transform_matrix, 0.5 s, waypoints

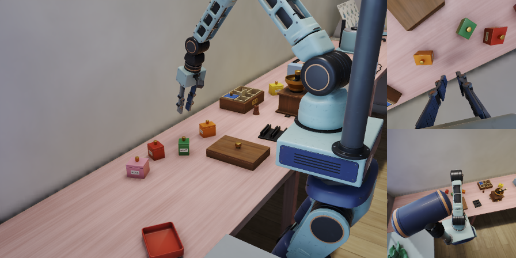R 604 -151 911, 31 -10 -95, 33 95 0, 30. Base. Camera -217 1052 1504, 49 -76 -43, -85 -53 -3
matrix: -0.894 0.325 0.308 0.604 0.308 0.946 -0.105 -0.151 -0.325 0.001 -0.946 0.911; gripper: 0.030
base: 0.000 0.000 0.000

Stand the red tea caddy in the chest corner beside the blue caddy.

matrix: -0.869 0.445 0.215 0.612 0.432 0.896 -0.108 0.036 -0.241 -0.001 -0.971 0.886
